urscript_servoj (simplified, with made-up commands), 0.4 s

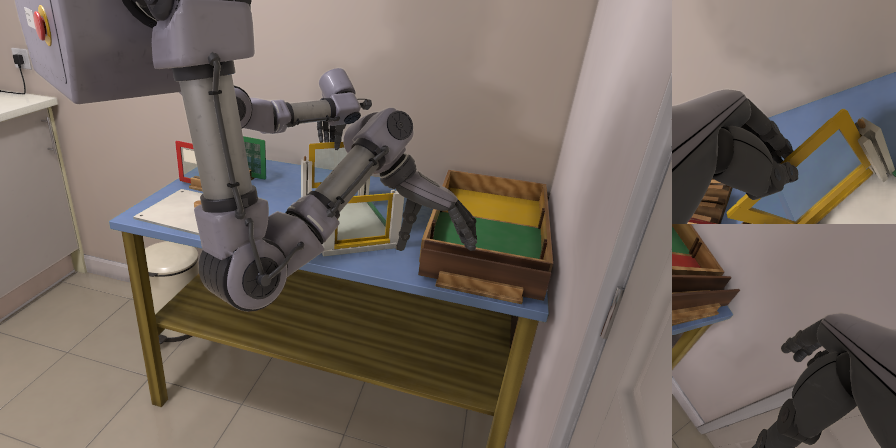R joints -5 12 127 158 92 -149, 420 -296 225, -2 -20 -98, 80 -59 11, 96, tips 15 -12 123, 26 105 124, 5 106 125, -16 106 122, -40 102 103. L joints 35 -9 54 -45 -71 69, 652 276 200, 5 5 -100, -55 -84 -7, 0, tips 15 -41 124, 21 -55 126, 5 -53 125, -11 -50 121, -29 -50 109. Torso joints 706. Base. Camera -229 -807 673, 56 68 -46, 78 -62 4
right: servoj([-0.0864, 0.2010, 2.2091, 2.7612, 1.6019, -2.5956])
right: rq_move(0)
right: set_thumb([0.015, -0.012, 0.123])
right: set_index([0.026, 0.105, 0.124])
right: set_middle([0.005, 0.106, 0.125])
right: set_ring([-0.016, 0.106, 0.122])
right: set_little([-0.040, 0.102, 0.103])
left: servoj([0.6134, -0.1561, 0.9364, -0.7845, -1.2331, 1.2112])
left: rq_move(255)
left: set_thumb([0.015, -0.041, 0.124])
left: set_index([0.021, -0.055, 0.126])
left: set_middle([0.005, -0.053, 0.125])
left: set_ring([-0.011, -0.050, 0.121])
left: set_little([-0.029, -0.050, 0.109])
set_torso([0.706])
set_base([0.000, 0.000, 0.0000])

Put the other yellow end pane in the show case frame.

left: servoj([0.6212, -0.1419, 0.7641, -0.8199, -1.1105, 1.3338])
left: set_thumb([0.018, -0.068, 0.111])
left: set_index([0.019, -0.036, 0.117])
left: set_middle([0.005, -0.047, 0.122])
left: set_ring([-0.011, -0.046, 0.119])
left: set_little([-0.028, -0.050, 0.109])
